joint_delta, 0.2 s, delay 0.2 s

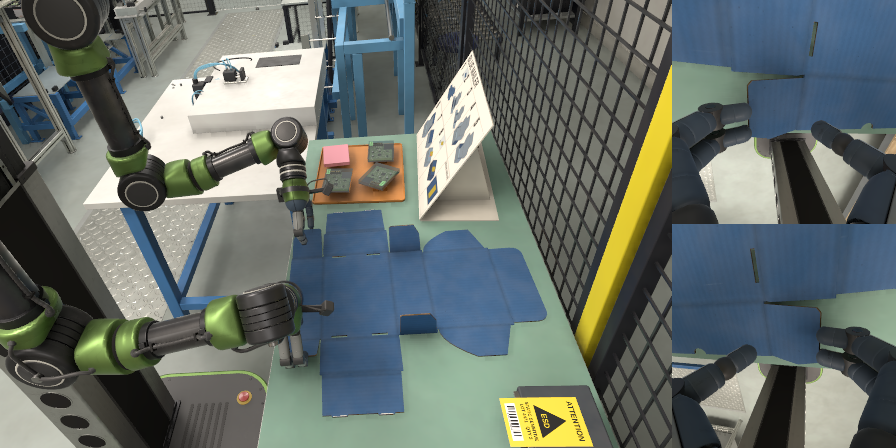R joints -1 -6 110 50 -97 98, 431 -111 44, 6 16 -98, 2 -99 -16, 53, tips 0 -33 129, 12 36 132, -12 37 131. L joints 12 -6 110 52 -105 91, 428 183 45, 6 -17 -98, 0 -99 17, 53, tips 0 33 129, 12 -36 131, -12 -37 131. Torso joints 663. Base. Camera 577 -667 788, -7 77 -64, 100 0 -10

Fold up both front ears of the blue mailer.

R416441546556655436489t500500500i500489497m500488498 L431428558573633439490t500501500i500510498m500512499 T499 B500500500
